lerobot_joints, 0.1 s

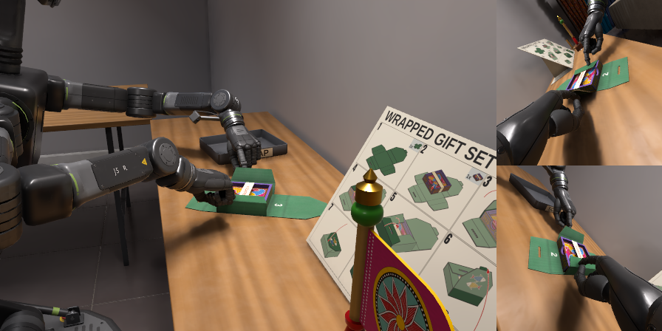R joints 100 85 -94 129 60 -37 32, 486 -275 783, 21 11 -97, 88 42 24, 0, tips 33 78 95, 29 110 121, 5 40 64, -10 38 59, -22 37 55. L joints 90 17 -73 66 107 -56 -47, 613 -58 769, 3 -24 -97, -9 97 -24, 0, tips 33 -78 95, 29 -110 121, 6 -40 64, -10 -38 58, -22 -37 55. Torso joints 128. Base. Camera 299 -1102 1211, 28 89 -35, 95 -31 -2
{"right_j1.pos": 100.1, "right_j2.pos": 85.0, "right_j3.pos": -94.2, "right_j4.pos": 129.0, "right_j5.pos": 60.1, "right_j6.pos": -36.8, "right_j7.pos": 32.0, "right_grip.pos": 0, "right_thumb_x.pos": 33.0, "right_thumb_y.pos": 77.9, "right_thumb_z.pos": 94.6, "right_index_x.pos": 28.8, "right_index_y.pos": 109.9, "right_index_z.pos": 121.3, "right_middle_x.pos": 5.3, "right_middle_y.pos": 40.2, "right_middle_z.pos": 64.1, "right_ring_x.pos": -9.9, "right_ring_y.pos": 37.7, "right_ring_z.pos": 58.7, "right_little_x.pos": -22.0, "right_little_y.pos": 37.1, "right_little_z.pos": 54.8, "left_j1.pos": 89.7, "left_j2.pos": 16.6, "left_j3.pos": -73.4, "left_j4.pos": 66.4, "left_j5.pos": 106.5, "left_j6.pos": -56.1, "left_j7.pos": -47.1, "left_grip.pos": 0, "left_thumb_x.pos": 33.0, "left_thumb_y.pos": -77.6, "left_thumb_z.pos": 94.9, "left_index_x.pos": 28.7, "left_index_y.pos": -109.6, "left_index_z.pos": 121.5, "left_middle_x.pos": 5.7, "left_middle_y.pos": -40.3, "left_middle_z.pos": 64.1, "left_ring_x.pos": -10.1, "left_ring_y.pos": -37.9, "left_ring_z.pos": 58.4, "left_little_x.pos": -22.0, "left_little_y.pos": -37.5, "left_little_z.pos": 54.8, "t1.pos": 128.0, "forward.pos": 0.0, "left.pos": 0.0, "turn_left.pos": 0.0}

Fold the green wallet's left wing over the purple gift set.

{"right_j1.pos": 100.0, "right_j2.pos": 84.4, "right_j3.pos": -94.5, "right_j4.pos": 128.5, "right_j5.pos": 60.5, "right_j6.pos": -38.3, "right_j7.pos": 31.8, "right_grip.pos": 0, "right_thumb_x.pos": 32.8, "right_thumb_y.pos": 78.7, "right_thumb_z.pos": 94.9, "right_index_x.pos": 27.2, "right_index_y.pos": 99.7, "right_index_z.pos": 124.8, "right_middle_x.pos": 5.3, "right_middle_y.pos": 40.3, "right_middle_z.pos": 64.0, "right_ring_x.pos": -10.0, "right_ring_y.pos": 37.7, "right_ring_z.pos": 59.0, "right_little_x.pos": -22.4, "right_little_y.pos": 37.1, "right_little_z.pos": 55.3, "left_j1.pos": 90.8, "left_j2.pos": 16.1, "left_j3.pos": -73.5, "left_j4.pos": 67.6, "left_j5.pos": 105.9, "left_j6.pos": -56.1, "left_j7.pos": -44.6, "left_grip.pos": 0, "left_thumb_x.pos": 33.1, "left_thumb_y.pos": -77.7, "left_thumb_z.pos": 95.0, "left_index_x.pos": 29.1, "left_index_y.pos": -110.3, "left_index_z.pos": 121.3, "left_middle_x.pos": 5.7, "left_middle_y.pos": -40.2, "left_middle_z.pos": 64.8, "left_ring_x.pos": -10.1, "left_ring_y.pos": -38.0, "left_ring_z.pos": 58.3, "left_little_x.pos": -21.7, "left_little_y.pos": -37.7, "left_little_z.pos": 55.3, "t1.pos": 127.6, "forward.pos": 0.0, "left.pos": 0.0, "turn_left.pos": 0.0}
